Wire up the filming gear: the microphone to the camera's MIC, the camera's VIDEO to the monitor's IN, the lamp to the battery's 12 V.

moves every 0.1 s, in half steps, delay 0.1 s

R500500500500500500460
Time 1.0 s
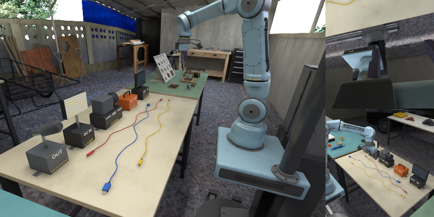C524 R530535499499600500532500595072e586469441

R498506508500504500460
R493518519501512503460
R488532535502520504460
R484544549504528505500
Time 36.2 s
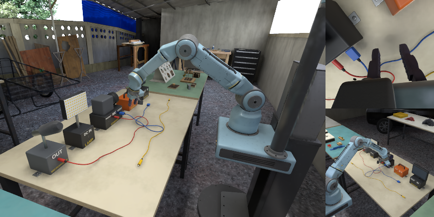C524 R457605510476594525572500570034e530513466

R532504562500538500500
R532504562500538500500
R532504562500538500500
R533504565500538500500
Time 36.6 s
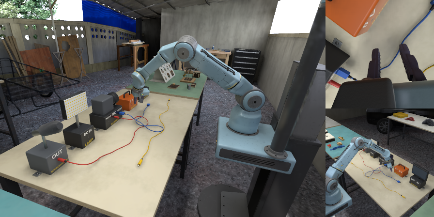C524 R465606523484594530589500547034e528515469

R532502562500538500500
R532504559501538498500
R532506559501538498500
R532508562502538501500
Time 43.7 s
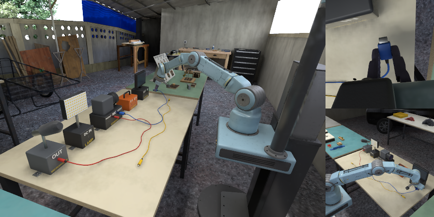C524 R493609601468594511532500595020e558535536

R472512476
R470514472502500501500
R468510476502498501500
R470506484
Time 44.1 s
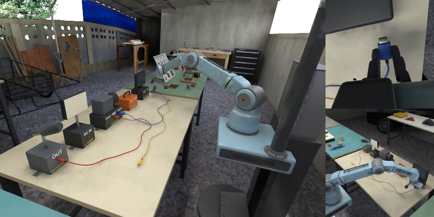C524 R487612595468594511531500595020e554536533

R477506495
R480502502
R482498506
R482500506
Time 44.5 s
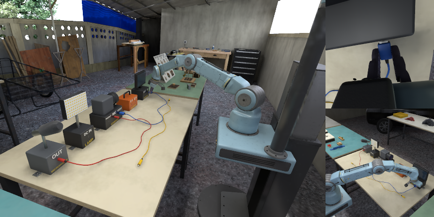C524 R482613594468594511531500595020e552539533

R479500508
R473500509
hold
hold
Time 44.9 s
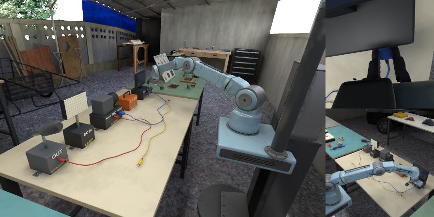C524 R480613595469595510532500595020e549545533

hold
R493500503
R503500499
hold
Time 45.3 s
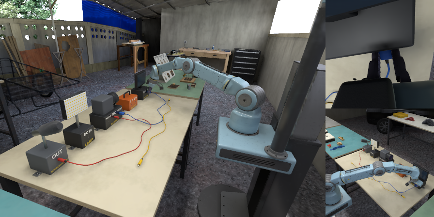C524 R480613595468594510531500595019e550542533

R504498498
hold
hold
R501498498500500500511
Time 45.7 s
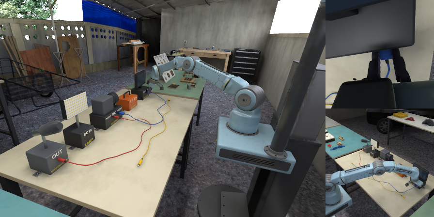C524 R480613595467594511531499595020e550542533

R499500497
R499498497
R501494498
R505482496
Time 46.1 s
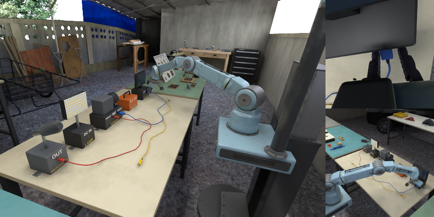C524 R480612595467594511531499595031e550541532

R509472494498502499500
R513472494498510499500
R516478496500520500500
R522484495500530500500
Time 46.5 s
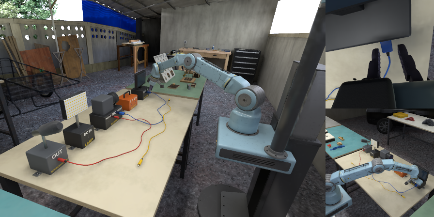C524 R482607593468594512536500593031e552534530

R529488492500534500500
R532494489500536500500
R536496491500536500500
R536498491500536500500
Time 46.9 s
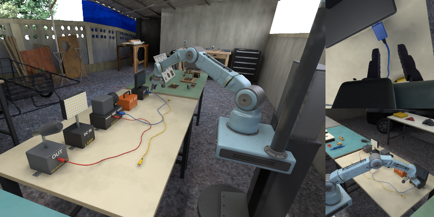C524 R489605592472594520559500581031e552524525

R536500491501534498500
R535500489501534498500
R533502488500536500500
R534502490500536500500
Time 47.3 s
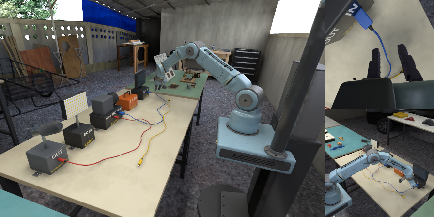C524 R496605589478594527578500563031e551517519

R536504491500536500500
R535504489500534500500
R535504489501534498500
R534504490501536498500
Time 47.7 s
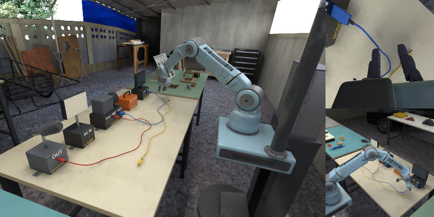C524 R504606587486594531592501540031e548514513

R535506489500536500500
R535506489500536500500
R535506489500536500500
R533508488500534500500
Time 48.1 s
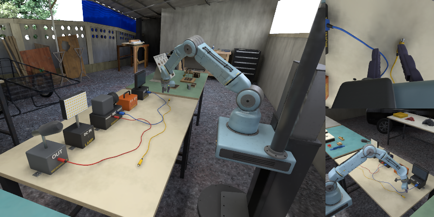C524 R512607585495594534599500513031e544513507

R535510489501534498500
R530512490499534497500
R524514491498530499500
R518512494500522500500
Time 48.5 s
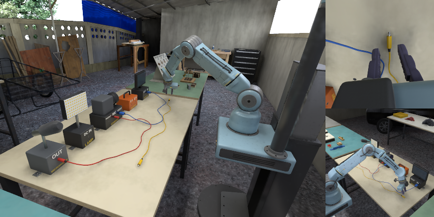C524 R518610582505594534599500487031e540515503

R508510498500514500500
R503506499
hold
hold
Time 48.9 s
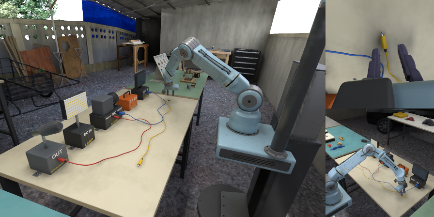C524 R520611582507594533598500479031e539516503

hold
R499510502500500500492
R500520504
R500534504
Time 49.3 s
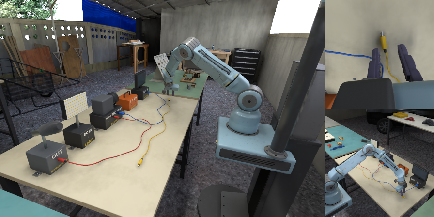C524 R520613582507594533598500479027e539518504

R500540504
R501536503
R501526503500502500500
R500516500
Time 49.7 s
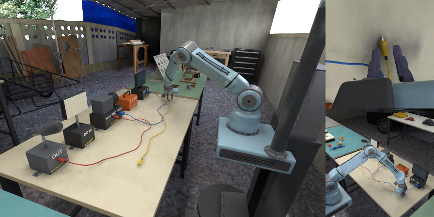C524 R520620583507594533598500479023e537522506

R500510500
hold
hold
hold
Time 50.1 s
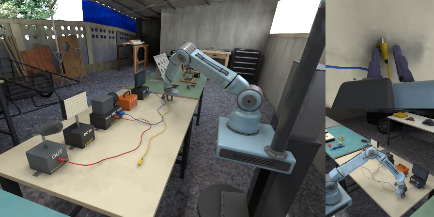C524 R520622583508594533598500478023e537523506

R500500500500500500477
hold
hold
hold
hold
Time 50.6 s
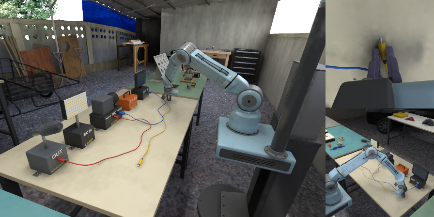C524 R520622583508594533598500478010e537523506

hold
R500498500
R500496500
R498488499500498500500
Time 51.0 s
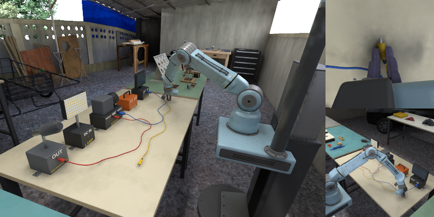C524 R520622583508594533598500478010e537523506

R497472498500496500500
R493460493500488500500
R486456489500474500500
R478458482500466500500
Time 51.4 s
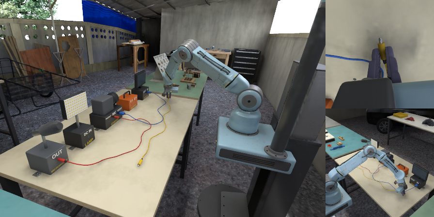C524 R519614582504594534599500488010e540517504

R471462475500464500500
R463470468500462500500
R461476464500460500500
R460484462499462502500
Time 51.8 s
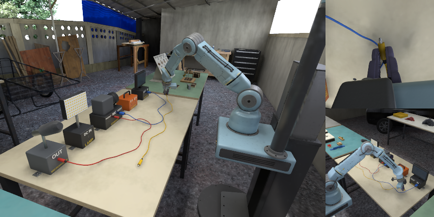C524 R511607575495594534599500517010e544509502

R457490462499462502500
R456496461498462499500
R457498460498462499500
R457500460500462500500
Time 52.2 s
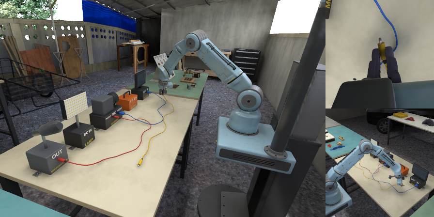C524 R502606567485594530590500544010e547506501

R457498460499462502500
R457498460499462502500
R457500462500462500500
R456502461500462500500
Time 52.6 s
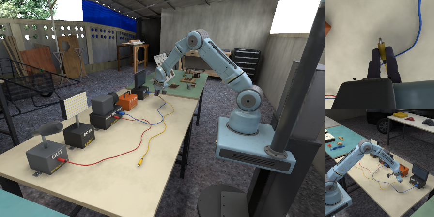C524 R494606559478594525575500566010e548505502

R456504461500462500500
R455506463500462500500
R453508466500462500500
R453510474497464501500
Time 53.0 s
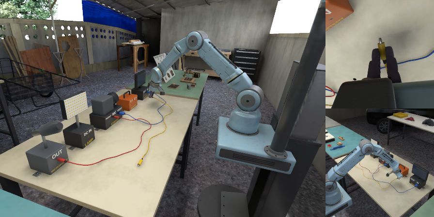C524 R484607551472594519553499585010e548506504

R456512480497466501500
R467512489500474500500
R480510495500484500500
R491506499
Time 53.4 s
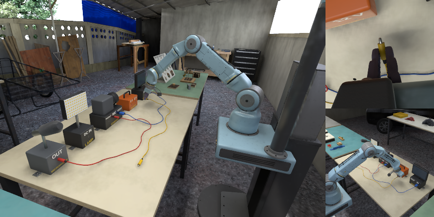C524 R475609547468594511532500595010e547512509

hold
hold
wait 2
R491502495
R484506488
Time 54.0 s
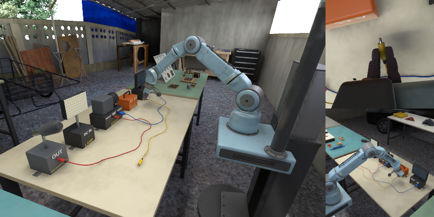C524 R475609547468594510532500595010e547512509

R476512481501498498500
R472512476
R470510480
R472508488
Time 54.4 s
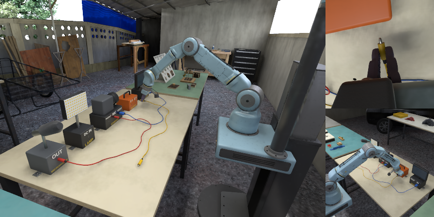C524 R469612542469594510531500595010e542515506

R476504497
R480502502
R482500506
R482500506
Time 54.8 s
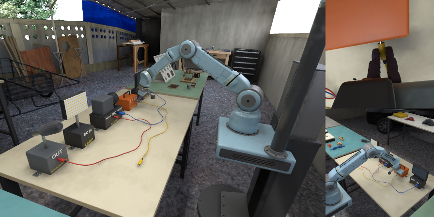C524 R465612542469594510531500595010e540518505

R481498507
R479500508
R481500507
hold
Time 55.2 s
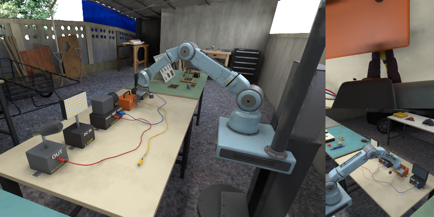C524 R462613543470595510532500595010e538521505

hold
R495500501
R503500499
R504498498
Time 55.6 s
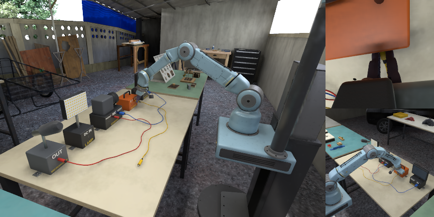C524 R462613543469595511531500595010e538520505

hold
R504498498
hold
R504498498500500500515
R501498498
hold
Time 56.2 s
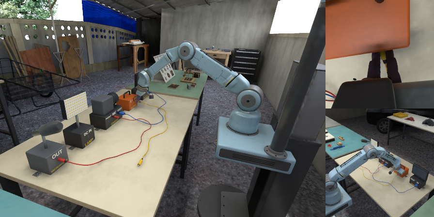C524 R463613542469594511531500595016e538520505

hold
R501498498
R503484495
R506470490
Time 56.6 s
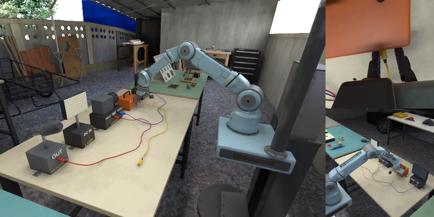C524 R463612542469594511531500595025e539519505

R512464470
R514468446
R512478418
R512490400
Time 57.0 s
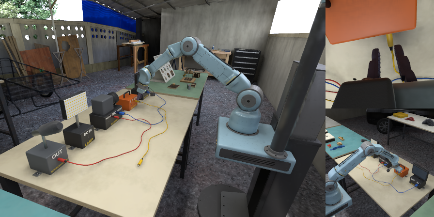C524 R465605533468594511531500595025e541509497

R509500389
R509502386
R509504389
R509504389
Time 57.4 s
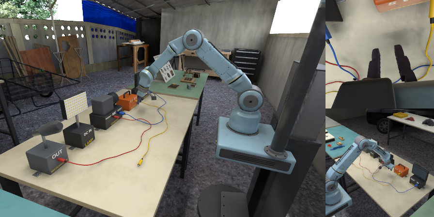C524 R467605509468594511531500595025e541502482

R509504389
R508506390500500500500
R508504390
R508504390
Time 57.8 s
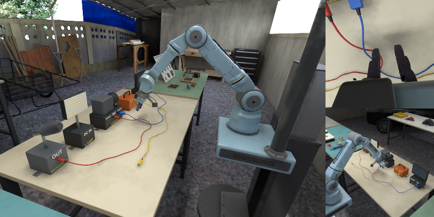C524 R470606485468594511531500595025e540499464

R509504389
R509506389500500500500
R509504389
R509504389
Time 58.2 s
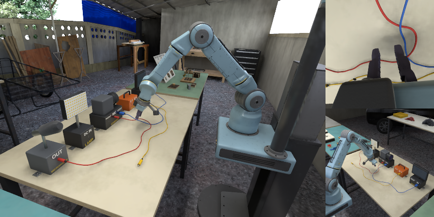C524 R472607461468594511531500595025e542498446

R509504389
R508506388
R508506388
R509506389502500501500
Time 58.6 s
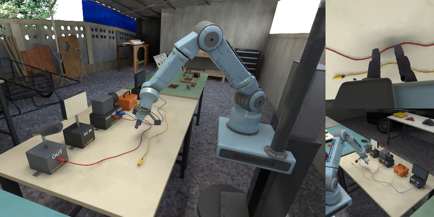C524 R474608437468594510531500595025e545500427

R508504390
R509504389
R508506390
R509506389
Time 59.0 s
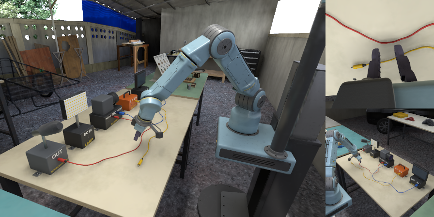C524 R476609413468594511531500595025e551505411

R510506387
R509504389499500502500
R507504389
R508506390
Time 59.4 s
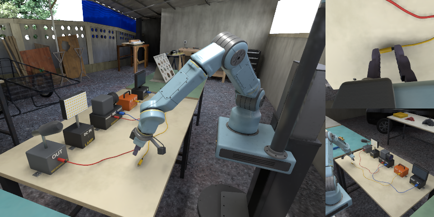C524 R478610388468594511532500595025e556512397

R508506390e525546440
R510504396
R508504414
R504502439
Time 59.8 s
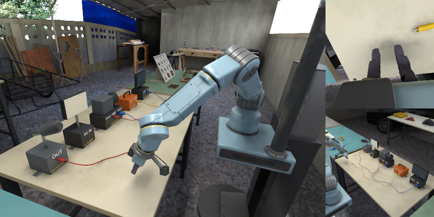C524 R480611365468594511532500595025e561521386

R501502463
R502502482
R500500493
hold
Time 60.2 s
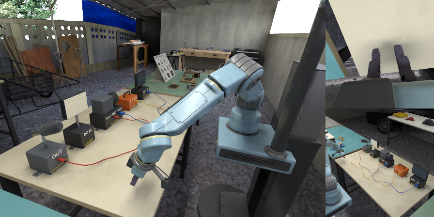C524 R481612358468594511532500595025e561524384

hold
hold
B500505500
B500517500
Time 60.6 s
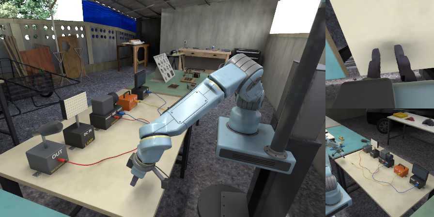C524 R481611358468594510532500595025e561524383

B500532499
B500542499
B500545499
B500538500
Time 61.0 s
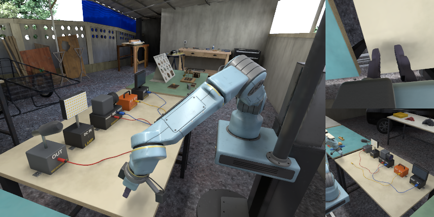C524 R475612342468594510532500595025e556524368

B500524500
hold
hold
hold
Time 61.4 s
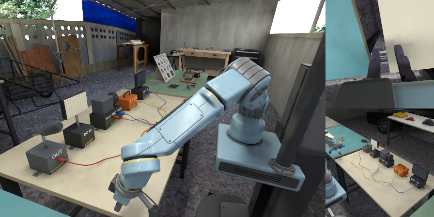C524 R473611337468594511532500595025e554524362

hold
hold
hold
R503500514500490500500
R505498526500478500500
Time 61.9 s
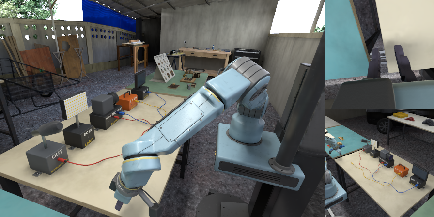C524 R473612337468594510531500595025e554522363

R507496539500470500500
R508498545500466500500
R510498546501464498500
R510498546501464498500
